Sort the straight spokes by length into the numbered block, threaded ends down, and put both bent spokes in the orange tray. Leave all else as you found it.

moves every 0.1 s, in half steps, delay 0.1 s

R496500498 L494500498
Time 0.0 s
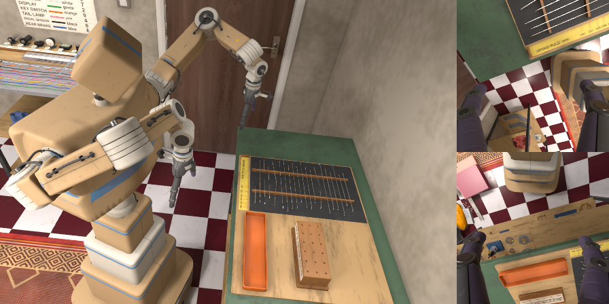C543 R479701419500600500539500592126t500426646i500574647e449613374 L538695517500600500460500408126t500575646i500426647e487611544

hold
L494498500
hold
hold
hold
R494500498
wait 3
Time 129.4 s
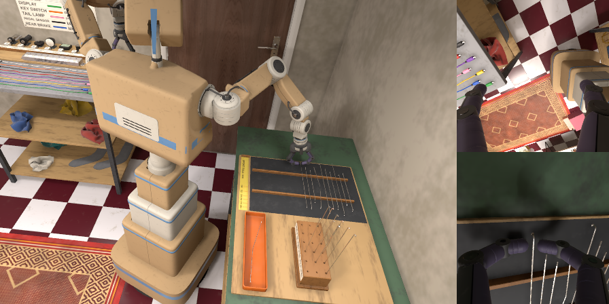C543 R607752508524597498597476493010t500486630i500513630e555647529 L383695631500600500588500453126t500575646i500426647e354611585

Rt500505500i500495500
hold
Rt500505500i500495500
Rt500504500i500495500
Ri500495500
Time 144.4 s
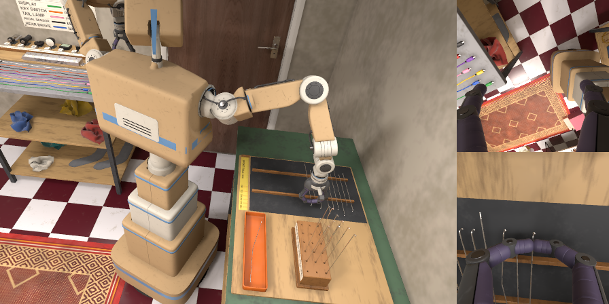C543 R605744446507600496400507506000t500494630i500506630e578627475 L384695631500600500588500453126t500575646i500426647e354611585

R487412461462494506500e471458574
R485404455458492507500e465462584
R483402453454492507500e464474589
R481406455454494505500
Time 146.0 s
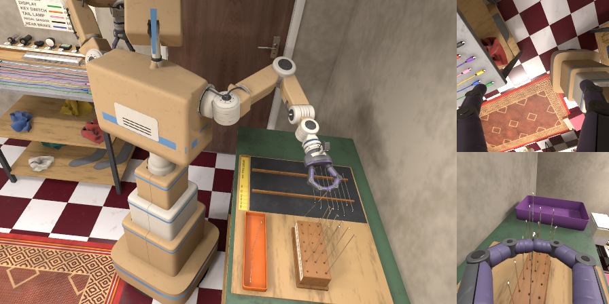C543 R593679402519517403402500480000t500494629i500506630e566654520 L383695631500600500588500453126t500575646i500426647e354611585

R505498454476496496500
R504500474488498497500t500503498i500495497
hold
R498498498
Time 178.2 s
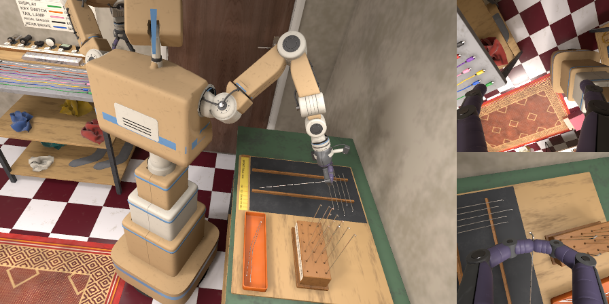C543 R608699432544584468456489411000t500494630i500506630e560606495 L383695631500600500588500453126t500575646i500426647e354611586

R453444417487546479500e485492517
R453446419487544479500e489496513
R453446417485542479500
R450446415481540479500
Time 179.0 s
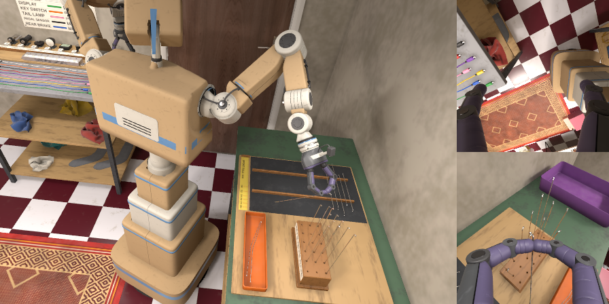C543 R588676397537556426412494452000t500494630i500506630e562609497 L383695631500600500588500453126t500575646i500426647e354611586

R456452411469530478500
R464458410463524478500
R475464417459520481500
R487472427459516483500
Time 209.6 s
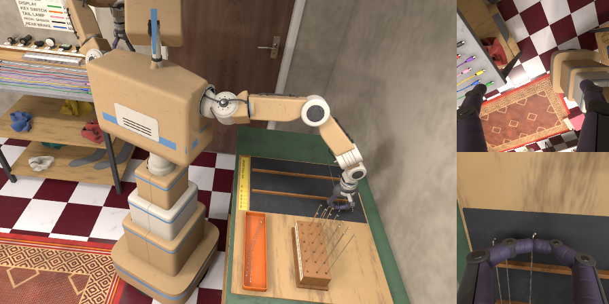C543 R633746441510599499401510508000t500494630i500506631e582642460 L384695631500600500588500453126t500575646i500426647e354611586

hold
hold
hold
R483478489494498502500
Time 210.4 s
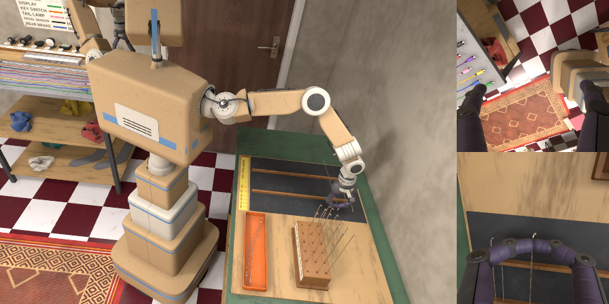C543 R625734435507599485400507502000t500494630i500506631e580630470 L384695631500600500588500453126t500575646i500426647e354611586

R437402450465496512500e475448578
R438404448463496512500e473460578
R438404446461496511500
R440404446460496507500
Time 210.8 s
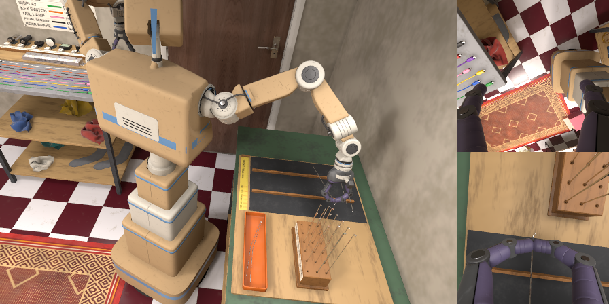C543 R614717426502593464400501498000t500494630i500506631e574620486 L384695631500600500588500453126t500575646i500426647e354611586

R440404444460494505500
R440406442460494503500
R440410442460494501500
R440414438458494499500
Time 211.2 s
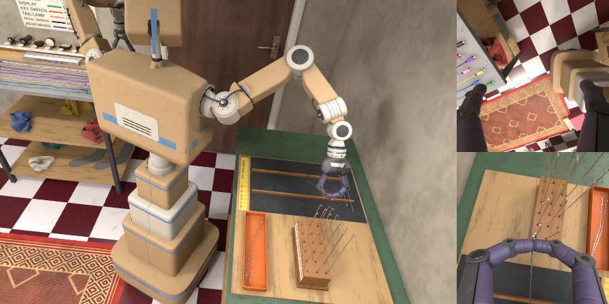C543 R602697414503580440400498494000t500494630i500506631e568619500 L384695631500600500588500453126t500575646i500426647e354611586

R442416436456494497500e483520549
R443420432456494497500e491524541
R443426430454494495500e502534528
R443432424451492493500
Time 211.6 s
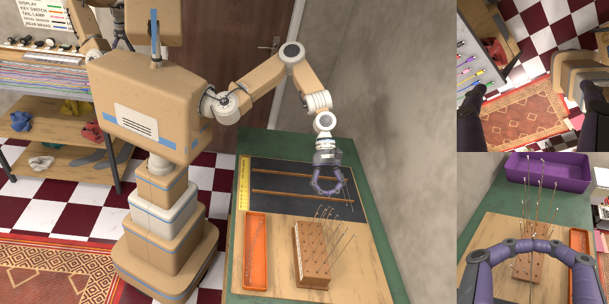C543 R589678398509554416401499489000t500494630i500506631e566623508 L383695631500600500588500453126t500575646i500426647e354611586

R447440423451492491500
R453448417451490491500
R460456414451488491500i500494496
R478468411453488489500
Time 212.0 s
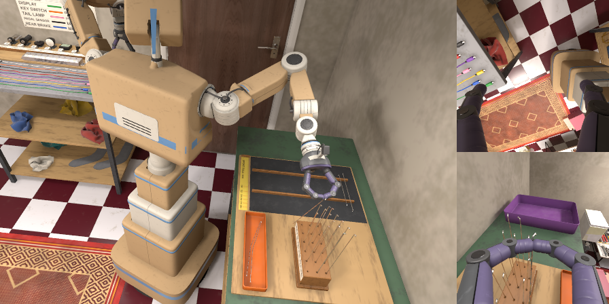C543 R580666382518522404402500482000t500494630i500505631e575638503 L383695631500600500588500453126t500575646i500426647e354611586

R496480414457486489500t500504498i500492495e549628421
R520490435471490492500e530588436
R535498460488494497500t500505497i500491494e512542465
R527498482496498498500
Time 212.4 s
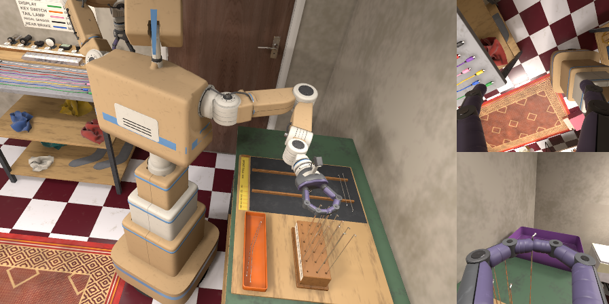C543 R583663368525501403403500475000t500494630i500505631e582655490 L384695631500600500588500453126t500575646i500426647e354611586

Ri500490493
hold
R498498498
R498500496
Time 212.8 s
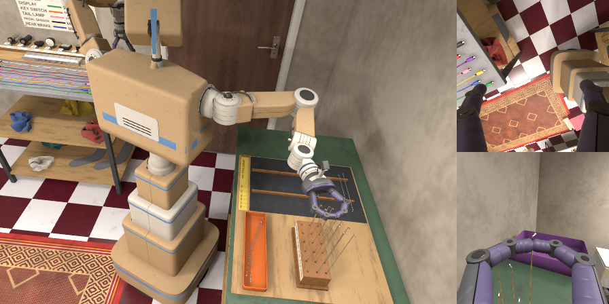C543 R584663368525500403403500475000t500494630i500505631e582656490 L384695631500600500588500453126t500575646i500426647e354611586

R498504496
R498508494
R500512496
R500516498
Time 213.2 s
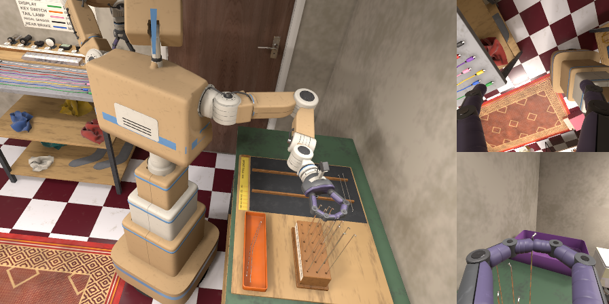C543 R584665367525500403403500475000t500494630i500505631e582657489 L384695631500600500588500453126t500575646i500426647e354611586

R498520498
R498526498
R498536498
R498546498
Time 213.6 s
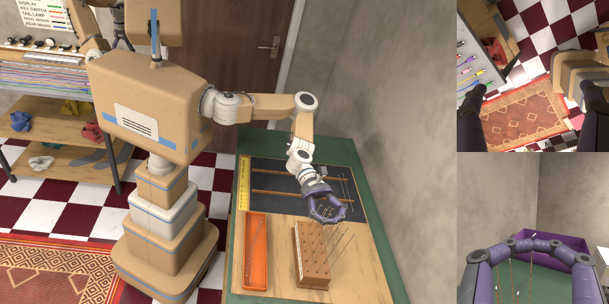C543 R584670367525500403403500475000t500494630i500505631e582661489 L384695631500600500588500453126t500575646i500426647e354611586

R498544498
R498538498
R498522498
hold
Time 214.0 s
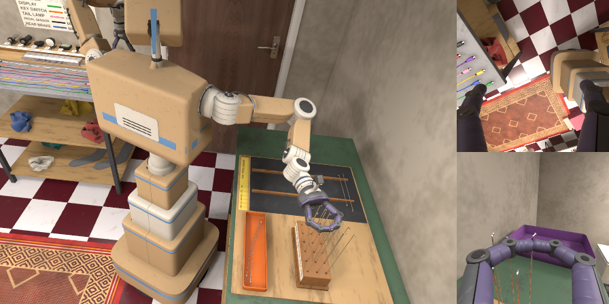C543 R584679367525500403403500475000t500494630i500505631e581667488 L384695631500600500588500453126t500575646i500426647e354611586

hold
hold
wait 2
R500500498
hold
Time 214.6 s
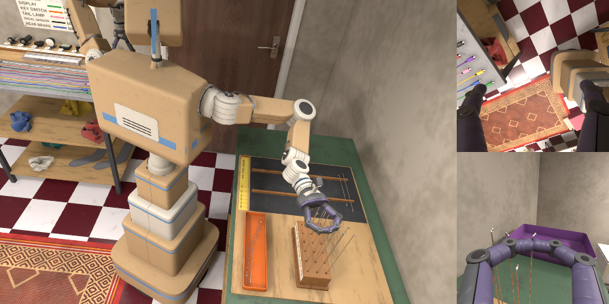C543 R584679367525500403403500475000t500494630i500505631e581667488 L384695631500600500588500453126t500575646i500426647e354611586

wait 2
Rt500503499i500495497
Rt500501500i500499500
Rt500498500i500502500
Rt500495500i500505500
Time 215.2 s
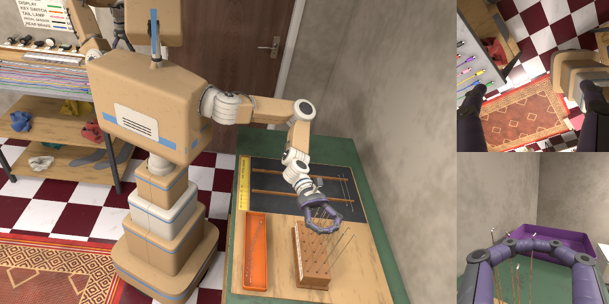C543 R584679367525500403403500475000t500494630i500506631e581667488 L384695631500600500588500453126t500575646i500426647e354611586

Rt500492500i500508500
Rt500494500
Rt500497500i500504500
hold
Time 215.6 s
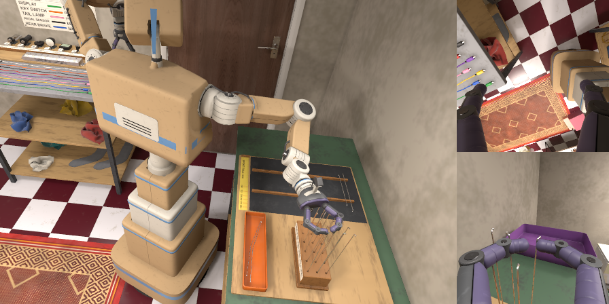C543 R584679367525500403403500475010t500486630i500513631e581667488 L384695631500600500588500453126t500575646i500426647e354611586

R495492508
R490484529
R499486550504496504500e489470553
R518496565513492511500e486440563
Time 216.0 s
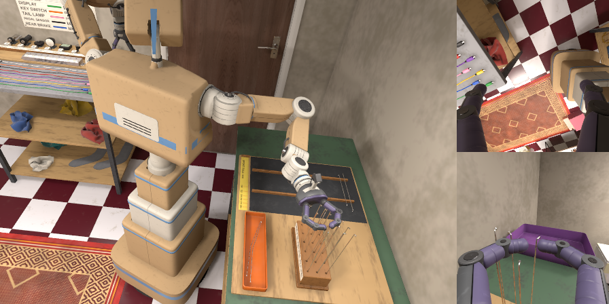C543 R584677373526502403403499474010t500486630i500513631e580664494 L384695631500600500588500453126t500575646i500426647e354611586

R535508574521488519500
R545514581524484525500
R550520585524478529500
R550524585524476531500e461400541
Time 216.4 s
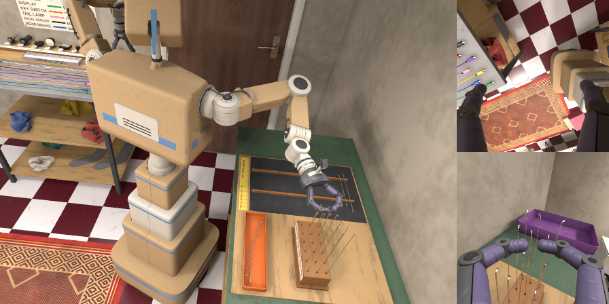C543 R595682392536524410409487460010t500486630i500513631e575647507 L384695631500600500588500453126t500575646i500426647e354611585

R549526583522472531500
R549530583520470533500
R549534581518466535500
R549534579514462537500
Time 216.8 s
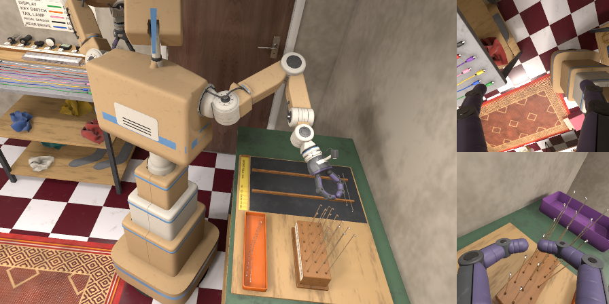C543 R605689410546545424425474439010t500486630i500513631e567630512 L383695631500600500588500453126t500575646i500426647e354611586

R549538577512460537500e476448494
R549542575510458535500e483458489
R547544573506456534500e491470487
R547546573504452534500e499480484
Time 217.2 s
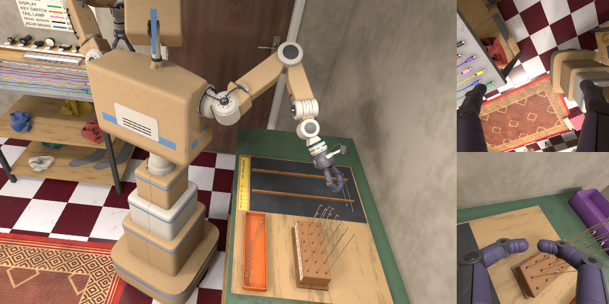C543 R616698427553562442456462419010t500486630i500513631e564622510 L383695631500600500588500453126t500575646i500426647e354611585

R545548571502450534500
R542548565500450532500
R542552565500446532500
R542552563498446530500
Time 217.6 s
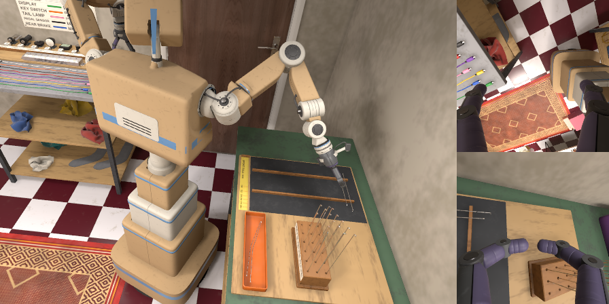C543 R624708440555573458491456411010t500486630i500513631e566621507 L383695631500600500588500453126t500575646i500426647e354611586

R542552563496444528500
R540552562494444526500e523522482
R538554564494442524500e523526482
R538556564492442525500e523534486
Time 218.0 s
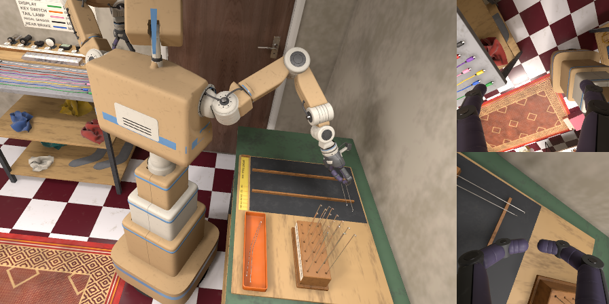C543 R633721455552583478540454420010t500486630i500513631e570626504 L384695631500600500588500453126t500575646i500426647e354611586

R536554560491442523500
R536554562489440523500
R534554562489442521500
R534554562487442519500
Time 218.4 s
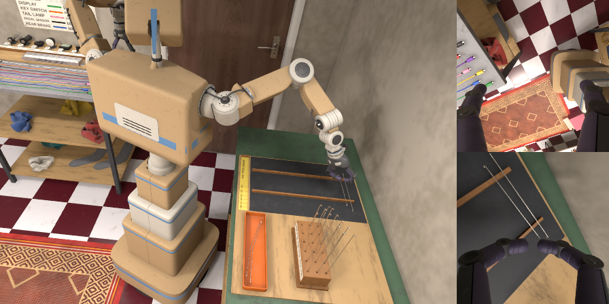C543 R640732467545589490572458445010t500486630i500513631e575636502 L384695631500600500588500453126t500575646i500426647e354611585

R534552562487442517500
R532550564485442517500
R528544556487448513500
R519532543491462509500
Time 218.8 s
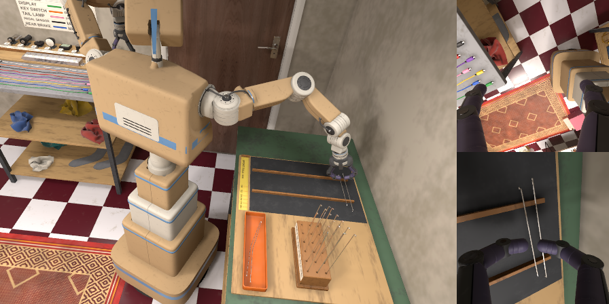C543 R648744481535593497592465486010t500486630i500513631e578649501 L384695631500600500588500453126t500575646i500426647e354611585

R512518525494478504500
hold
R498498500500498500500
hold
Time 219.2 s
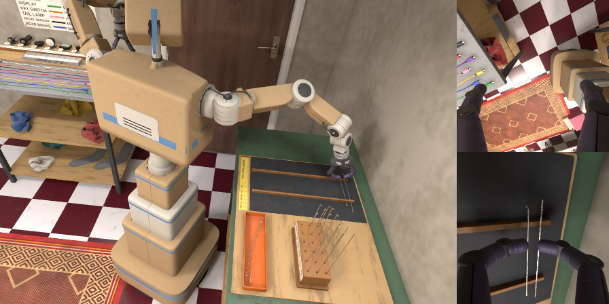C543 R649746484534594497594466493010t500486630i500513631e579652500 L384695631500600500588500453126t500575646i500426647e354611585

hold
hold
R500512498
R500528498e501520490
R500530498
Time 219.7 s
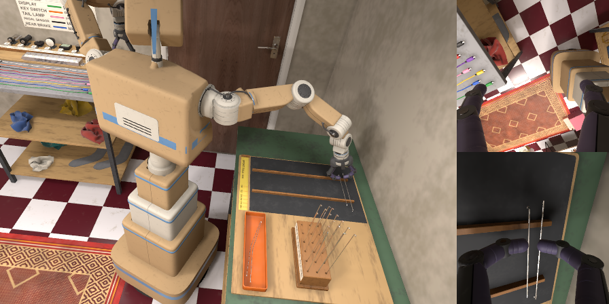C543 R649749484534594497594466493010t500486630i500513631e579655499 L384695631500600500588500453126t500575646i500426647e354611585

R500520500
hold
R498500498
hold
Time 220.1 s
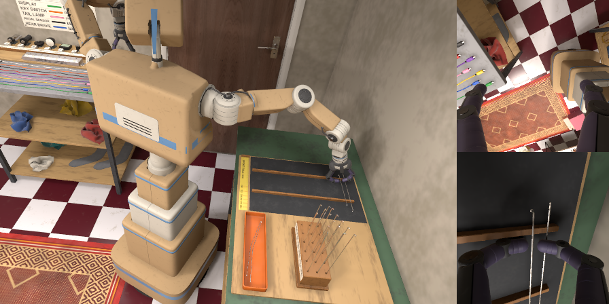C543 R649752484534594497594466493010t500486630i500513631e579657498 L384695631500600500588500453126t500575646i500426647e354611585

Rt500506500i500495500
hold
Ri500495500
Rt500504500i500495500
Rt500504500i500495500
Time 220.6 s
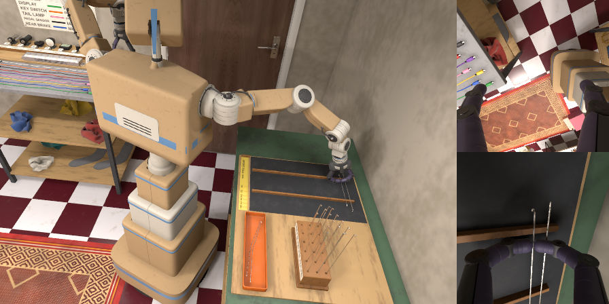C543 R649752484534594497594466493000t500493630i500508631e579657498 L384695631500600500588500453126t500575646i500426647e354611585

Rt500500499i500497498
Rt500502497i500494495
R498496500t500501498i500496496
R490490501500500506500t500503498i500496498
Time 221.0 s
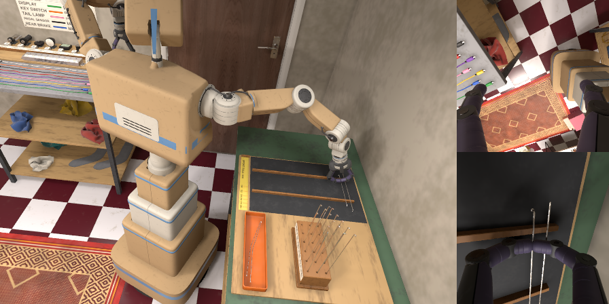C543 R649752484534594497594466493000t500494629i500506629e579657498 L384695631500600500588500453126t500575646i500426647e354611585

R480478501501500518500t500502500
R468470500502500528500
R456468501504500534500
R462476500504500530500t500502499
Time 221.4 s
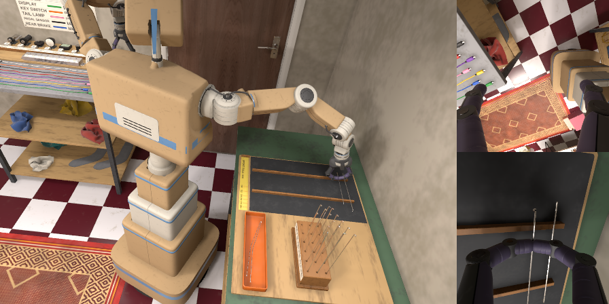C543 R642747484515599499599485492000t500494629i500506630e581653493 L384695631500600500588500453126t500575646i500426647e354611585

R478486499i500496498
hold
hold
hold
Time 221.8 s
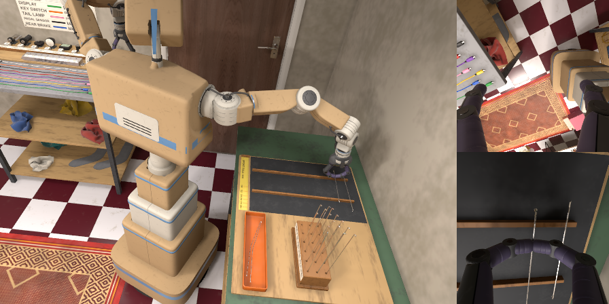C543 R640746485511599500599489492000t500494629i500505630e582652490 L384695631500600500588500453126t500575646i500426647e354611585

hold
R491490489502514500500
R487484479504532500500
R482476467508550499500
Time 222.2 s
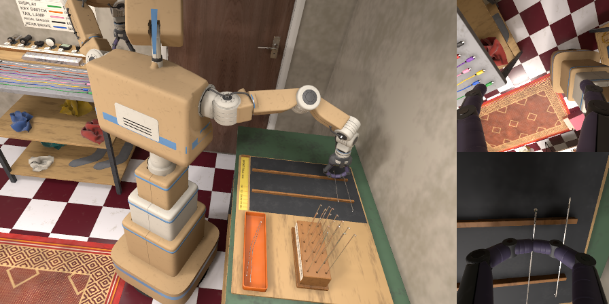C543 R639745483511599500598489482000t500494629i500505630e582650490 L384695631500600500588500453126t500575646i500426647e354611585

R479470461512562497500
R475466456514568495500e493442492
R473464454516570493500
R469462454515568489500
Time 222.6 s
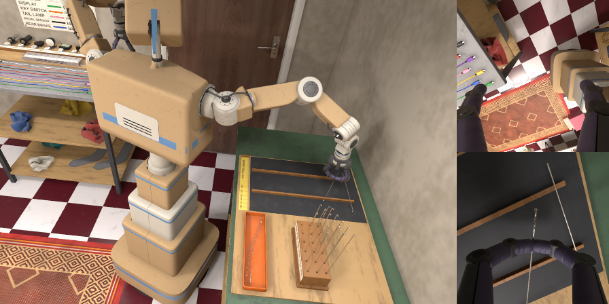C543 R634738473516599504574491434000t500494629i500505630e581639488 L384695631500600500588500453126t500575646i500426647e354611585

R467460454513566485500
R465458456511564483500
R463458454511564479500e476442508
R463458454506562476500e473446514
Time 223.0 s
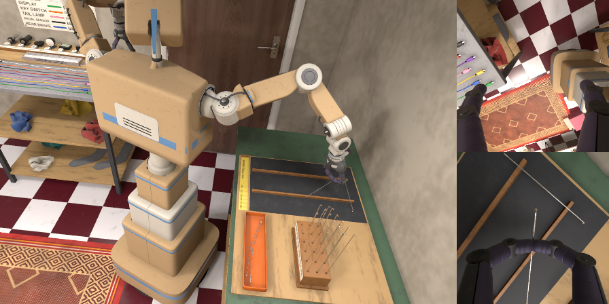C543 R628730464532595502535490407000t500494629i500505630e576627489 L384695631500600500588500453126t500575646i500426647e354611586

R463458454502562474500
R461456454498562474500
R461456456494562472500
R461458458492558472500
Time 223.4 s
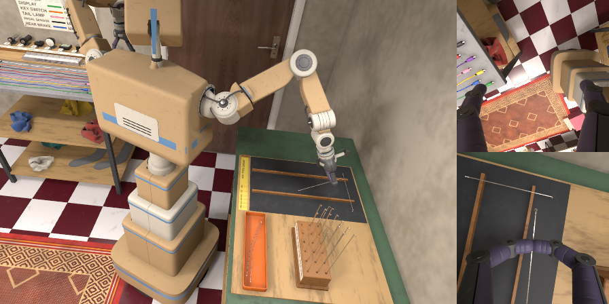C543 R622722455545588486495487401000t500494629i500505630e570619496 L384695631500600500588500453126t500575646i500426647e354611586

R459460459490556473500
R461462458490554473500e464510570
R461464458488554471500e463524577
R461464456484552471500
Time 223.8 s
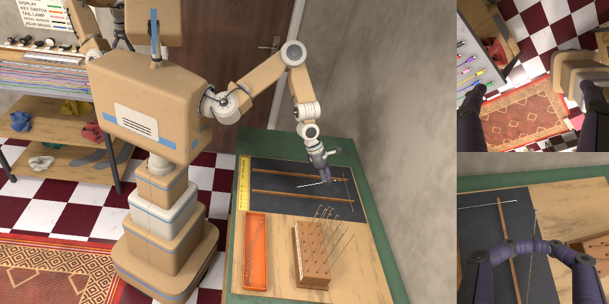C543 R613713445552574458451486414000t500494629i500505630e563620509 L383695631500600500588500453126t500575646i500426647e354611585

R461464458482550473500
R461466456482548473500
R459466453478548471500
R457468449474548470500
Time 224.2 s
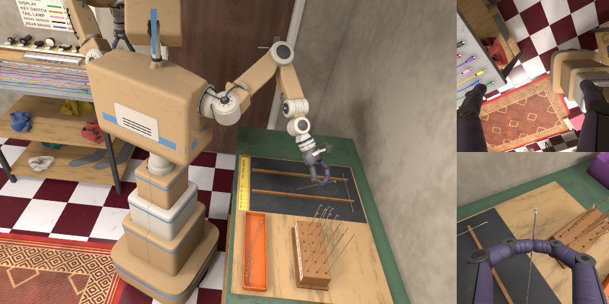C543 R606707437548560436426488434000t500494629i500505630e556631524 L383695631500600500588500453126t500575646i500426647e354611585

R454468447470548468500e473586550
R452472445466544470500
R450474439460542471500
R450482433454536473500
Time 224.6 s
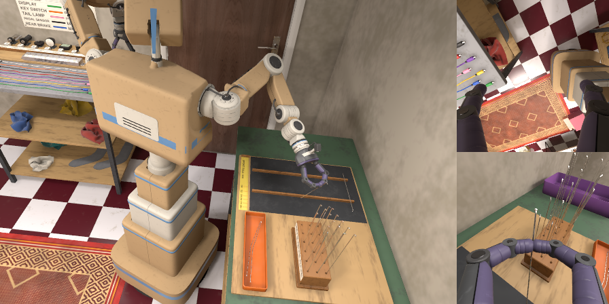C543 R594699424532528409406495466000t500494629i500505630e552650532 L383695631500600500588500453126t500575646i500426647e354611585

R453486431450532477500
R466494440459522487500
R481502453473512492500
R492502472486504497500
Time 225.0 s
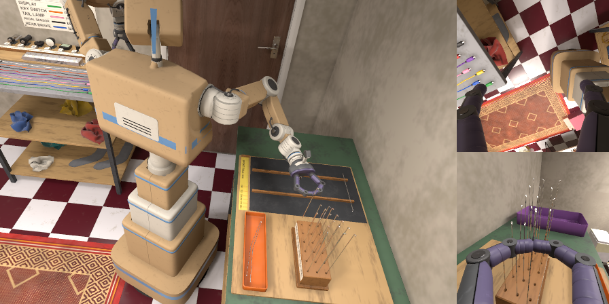C543 R588698413521502402402497479000t500494629i500505630e553673529 L383695631500600500588500453126t500575646i500426647e354611585

hold
hold
hold
hold
